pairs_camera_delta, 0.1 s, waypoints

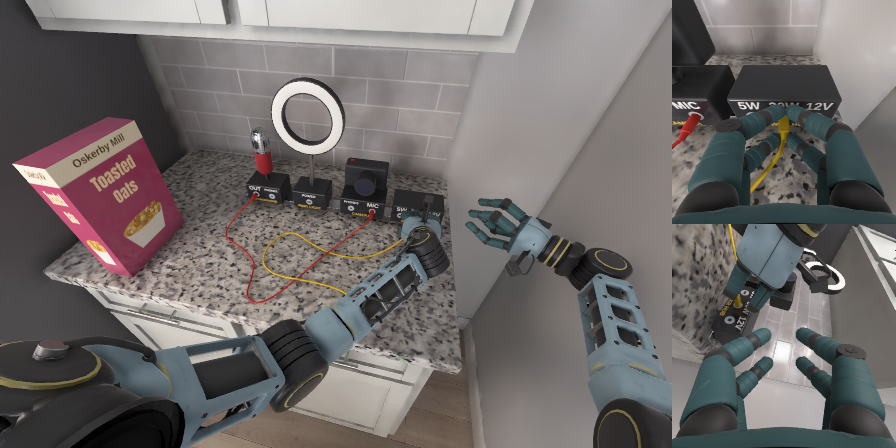R 312 -19 623, -69 -48 54, -22 -57 -79, 25, tips 19 -21 131, 19 20 131, -19 21 131, -19 -21 131. L 211 -9 739, 19 -30 93, 98 16 -15, 0, tips 18 9 130, 19 -6 129, -19 -10 130, -19 9 130. Base. Camera 554, 0 -73 -68

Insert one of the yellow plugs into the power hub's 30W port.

R: position x=-1 y=+0 z=+0 grip=-1 thumb thumb_x=+0 thumb_y=+0 thumb_z=+0 index index_x=+0 index_y=+0 index_z=+0 middle middle_x=+0 middle_y=+0 middle_z=+0 ring ring_x=+0 ring_y=+0 ring_z=+0 | L: position x=+1 y=+0 z=+0 rotation rx=+0.1 ry=+0.1 rz=+0.0 grip=+18 thumb thumb_x=+0 thumb_y=+7 thumb_z=+1 index index_x=+0 index_y=-11 index_z=+1 middle middle_x=+0 middle_y=-9 middle_z=+1 ring ring_x=+0 ring_y=+10 ring_z=+2 | base forward=+0 left=+0 turn_left=+0.0
